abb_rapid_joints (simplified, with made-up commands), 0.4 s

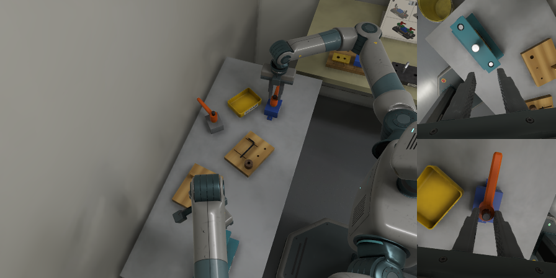R joints 78 70 -74 113 -92 96 -52, 515 -434 105, 0 0 -100, -100 -7 0, 27. L joints 116 47 -89 110 -66 102 -53, 519 241 320, 0 0 -100, 87 -50 0, 40. Torso joints 692. Camera 345 535 1370, 24 -46 -86, -93 -37 -6
T_ROB_R: MoveAbsJ [78.1,70.4,-73.8,113.2,-91.9,96.2,-51.7], v10, fine, tool0;
T_ROB_R: g_MoveTo 27.0;
T_ROB_L: MoveAbsJ [115.7,46.6,-88.5,110.2,-66.3,102.3,-53.4], v10, fine, tool0;
T_ROB_L: g_MoveTo 39.8;
Set_torso [692.1];

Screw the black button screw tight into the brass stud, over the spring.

T_ROB_R: MoveAbsJ [78.3,70.5,-74.1,113.2,-91.8,95.9,-112.5], v10, fine, tool0;
